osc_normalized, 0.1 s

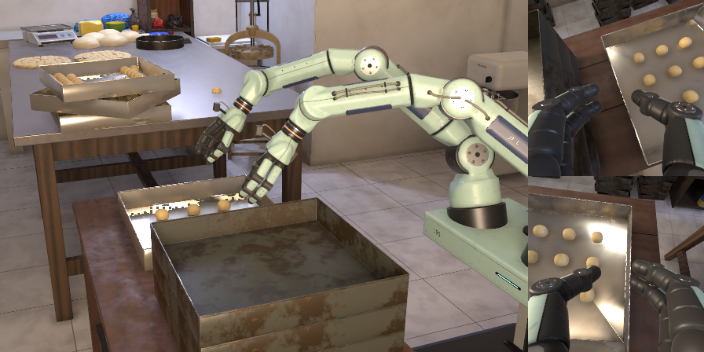R 769 -611 167, 63 -1 -77, 3 -100 3, 47, tips 0 -35 176, 15 34 178, -15 34 178. L 771 -206 197, 60 -13 -79, -27 -96 -5, 48, tips 0 36 177, 15 -35 178, -15 -35 178. Camera 1290 1294 820, -33 -88 -35, -94 35 -1

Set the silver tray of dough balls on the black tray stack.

[0.051, -0.046, -0.074, 0.005, -0.026, -0.008, 0.37, 0.000, 0.000, 0.000, 0.000, 0.000, 0.000, 0.000, 0.000, 0.000, 0.051, -0.025, -0.104, -0.022, -0.036, 0.078, 0.37, 0.000, 0.000, 0.000, 0.000, 0.000, 0.000, 0.000, 0.000, 0.000]
